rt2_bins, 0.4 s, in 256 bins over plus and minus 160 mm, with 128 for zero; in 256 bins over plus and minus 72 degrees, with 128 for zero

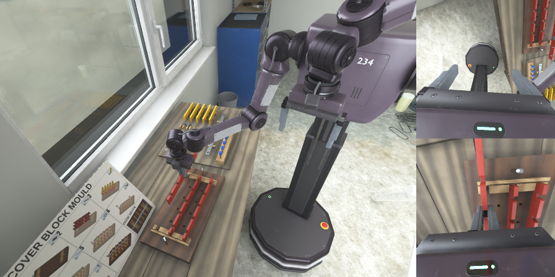R 443 -453 88, -1 0 -100, -28 96 0, 8. L 376 -24 479, 0 0 -100, 0 -100 0, 110. Base. Camera 854 46 854, -58 -47 -66, -60 80 -5

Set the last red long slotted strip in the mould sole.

0 190 148 126 128 128 126 255 128 128 128 128 128 128 0 128 128 128
